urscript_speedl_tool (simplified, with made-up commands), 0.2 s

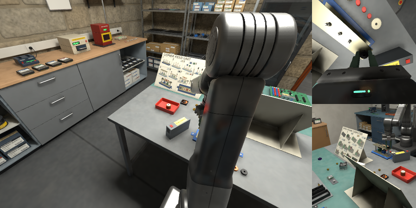R 252 516 504, 0 100 0, -96 0 -27, 25. Base. Camera 625, 0 61 80, 100 0 0

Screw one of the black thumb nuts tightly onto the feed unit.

speedl(in_tool([0.000, 0.002, -0.001, 0.00, 0.00, 2.02]), a=5)
rq_move(255)
set_base([0.000, 0.000, 0.00])
